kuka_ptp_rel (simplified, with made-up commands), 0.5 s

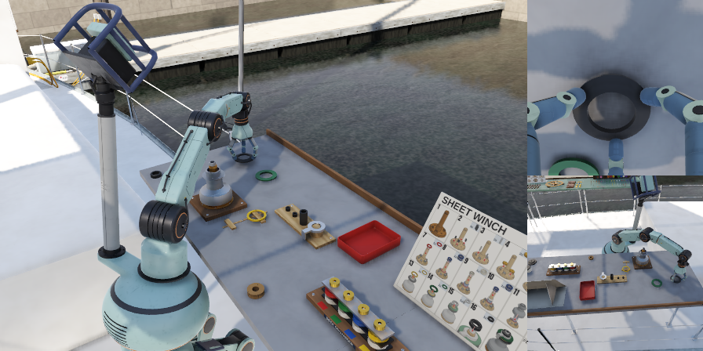R joints -21 44 47 -4 78 43, 598 232 38, 0 1 -100, 93 -36 0, 70, tips 0 -44 146, 36 18 146, -39 24 146. Torso joints 140. Base. Camera -743 -1010 941, 67 56 -49, 62 -78 -5

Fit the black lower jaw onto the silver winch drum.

PTP_REL {A1 -0.55, A2 -17.48, A3 14.82, A4 -0.08, A5 2.70, A6 0.37}
GRIP(55.4)
